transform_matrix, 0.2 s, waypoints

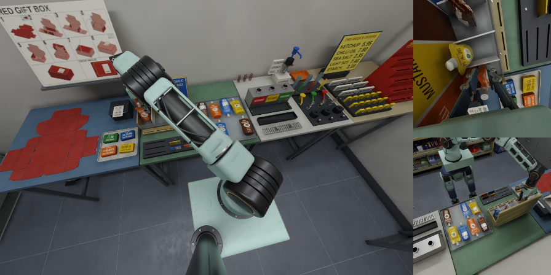R 607 355 135, 1 0 -100, -100 -1 -1, 25. Base. Camera -14 121 757, 49 -10 -87, -20 -98 0
matrix: 0.007 -1.000 0.014 0.607 -1.000 -0.007 0.001 0.355 0.000 -0.014 -1.000 0.135; gripper: 0.025
base: 0.000 0.000 0.000

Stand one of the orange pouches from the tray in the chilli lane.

matrix: 0.007 -1.000 0.017 0.607 -1.000 -0.007 0.000 0.354 0.000 -0.017 -1.000 0.170
